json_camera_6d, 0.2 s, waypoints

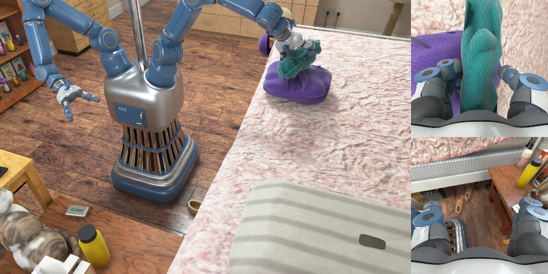R -522 -126 1261, 73 68 -5, -58 58 -57, 115, tips 0 -72 116, 15 70 117, -15 70 117. L 360 -316 1134, 66 42 62, 70 -3 -72, 56, tips 0 41 115, 15 -35 117, -15 -41 118. Camera 1084, 0 -74 -67
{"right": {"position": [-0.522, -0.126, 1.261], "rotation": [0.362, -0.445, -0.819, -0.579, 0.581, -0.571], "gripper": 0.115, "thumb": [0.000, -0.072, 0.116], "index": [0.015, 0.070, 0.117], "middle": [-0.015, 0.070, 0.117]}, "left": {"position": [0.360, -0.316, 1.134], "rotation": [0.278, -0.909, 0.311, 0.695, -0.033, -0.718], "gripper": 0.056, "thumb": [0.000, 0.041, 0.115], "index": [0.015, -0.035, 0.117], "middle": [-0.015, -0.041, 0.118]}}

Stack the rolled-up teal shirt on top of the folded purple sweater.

{"right": {"position": [-0.523, -0.126, 1.261], "rotation": [0.362, -0.445, -0.819, -0.579, 0.581, -0.572], "gripper": 0.115, "thumb": [0.000, -0.072, 0.116], "index": [0.015, 0.070, 0.117], "middle": [-0.015, 0.070, 0.117]}, "left": {"position": [0.359, -0.310, 1.139], "rotation": [0.278, -0.909, 0.311, 0.696, -0.033, -0.717], "gripper": 0.041, "thumb": [0.000, 0.023, 0.110], "index": [0.021, -0.012, 0.106], "middle": [-0.021, -0.028, 0.116]}}
